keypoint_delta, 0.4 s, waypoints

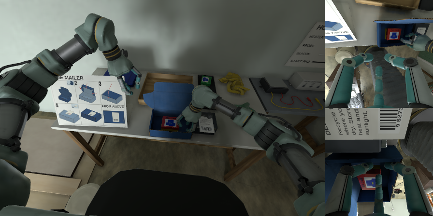R 127 623 425, -17 99 2, -59 -9 -80, 32, tips 0 -24 147, 21 12 147, -21 12 147. L -133 385 457, 26 97 -3, 88 -22 42, 32, tips 0 24 147, 21 -12 147, -21 -11 146. Base. Head 6 48. Camera 690, 0 75 67, 100 0 0

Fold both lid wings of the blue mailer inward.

R543389527501503494478494505t500500500i500500499m500500500 L513531577505500503497502499t500500500i500500500m500500500 B500500500 E499500
